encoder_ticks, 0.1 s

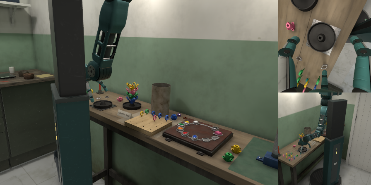R joints -115 14 87 -59 -113 -98, 55 339 918, 31 -8 -95, -94 -21 -28, 148, tips 0 -84 153, 73 42 152, -73 42 153. Torso joints 791. Base. Camera -209 -783 1254, 43 86 -27, 90 -44 3
736,2207,3036,1381,764,933,148,0,-84,153,73,42,152,-73,42,153,791,0,0,2048

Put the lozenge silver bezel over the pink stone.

736,2206,3042,1378,760,928,148,0,-84,153,73,42,152,-73,42,153,791,0,0,2048
